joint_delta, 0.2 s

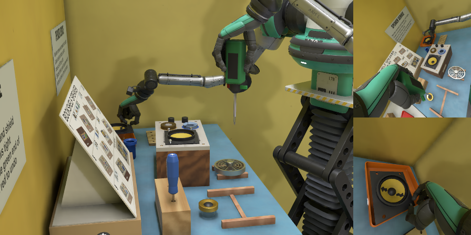R joints 7 31 21 78 1 -67 46, 418 -618 61, 0 0 -100, 40 -92 0, 6, tips 18 32 106, 18 62 108, 7 43 74, -10 40 66, -21 39 59. L joints 67 35 -46 114 77 -87 6, 418 29 395, 0 0 -100, -48 88 0, 36, tips 16 -21 124, 21 -72 126, 4 -71 125, -13 -68 122, -28 -66 109. Torso joints 372. Base. Camera 1107 858 593, -50 -81 -30, -85 53 -2

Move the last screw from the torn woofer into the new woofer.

R500500500501500500500494t500505500i500495500m500500500r500501499l500500500 L501500501500501499501485t501461485i499522494m500514495r501506498l500500500 B500500500
